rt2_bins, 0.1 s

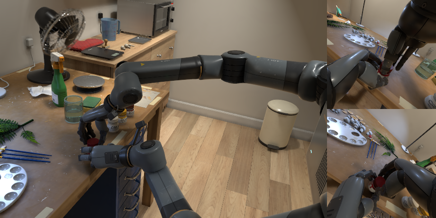R 721 -101 57, 0 0 -100, 100 3 0, 30, tips 16 24 123, 26 71 125, 6 70 124, -14 66 121. L 715 -99 22, 67 -56 -50, -67 -74 -6, 35, tips 17 -24 123, 26 -75 124, 6 -75 124, -14 -43 56. Camera 294 562 570, 27 -86 -44, -94 -34 9

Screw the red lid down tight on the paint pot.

0 128 128 126 128 128 112 216 128 129 127 128 127 128 128 127 128 128 128 128 128 128 128 128 128 128 203 128 128 128 128 128 128 128 128 128 128 128 128
